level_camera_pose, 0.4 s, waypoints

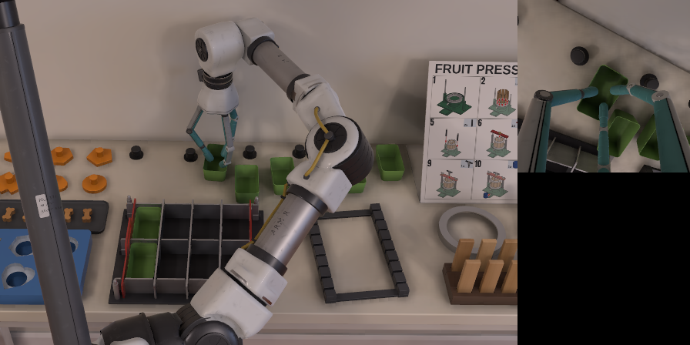R -57 1106 1275, 0 100 0, 100 0 -7, 24, tips 0 -17 199, 17 9 199, -16 9 199. Base. Camera 1980, 2 67 74, 100 -3 0
R486776569500600500600500493024t500500500i500500500m500500500 B500500500

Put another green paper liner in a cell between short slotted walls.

R485768565500600500600500493033t500494501i502504501m498504501
